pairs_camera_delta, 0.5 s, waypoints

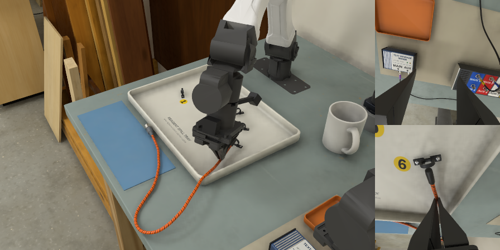R 75 64 871, -13 90 42, 85 31 -41, 4. L 276 190 556, 1 76 65, 51 55 -66, 75. Camera 1472, -3 -77 -63

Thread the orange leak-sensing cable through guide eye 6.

R: position x=-5 y=+4 z=-5 rotation rx=-1.9 ry=-1.1 rz=+0.9 grip=-4 | L: position x=+0 y=+0 z=+0
